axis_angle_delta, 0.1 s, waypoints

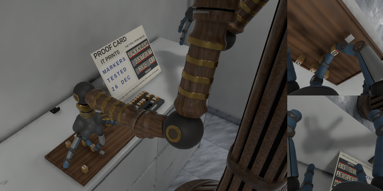R 569 -349 1122, 0 0 -100, 0 100 0, 195, tips 0 -110 179, 109 0 179, 0 109 179, -109 0 179. L 419 464 937, 0 0 -100, -98 -21 0, 18, tips 0 19 179, 146 0 158, 0 -19 179, -145 0 157. Camera -300 833 1826, 58 -53 -62, -67 -74 1

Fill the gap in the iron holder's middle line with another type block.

right position: 0.0 0.0 0.0; rotation: 0.75 -0.52 0.41 0.1
left gripper: 0.3; thumb: 0.0 -0.2 -0.2; index: -0.3 0.0 0.3; middle: 0.0 0.3 -0.2; ring: 0.4 0.0 0.4
